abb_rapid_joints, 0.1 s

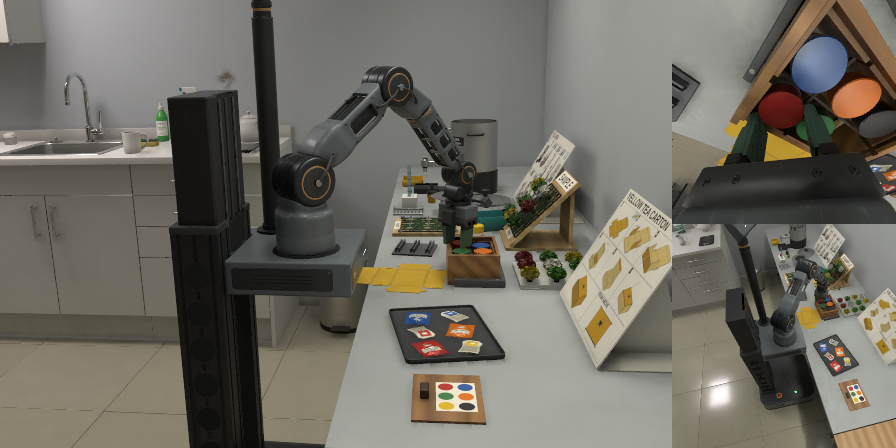R joints -44 45 96 1 39 -8, 409 335 82, -1 0 -100, 77 -63 -1, 47. Torso joints 502. Base. Camera 405 -1564 616, -17 95 -25, 99 16 -3
MoveAbsJ [-43.6,45.2,96.3,1.1,38.8,-8.0], vmax, fine, tool0;
g_MoveTo 47.4;
Set_torso [502.3];
Set_base [0.0,0.0,0.0];

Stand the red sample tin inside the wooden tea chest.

g_MoveTo 62.4;
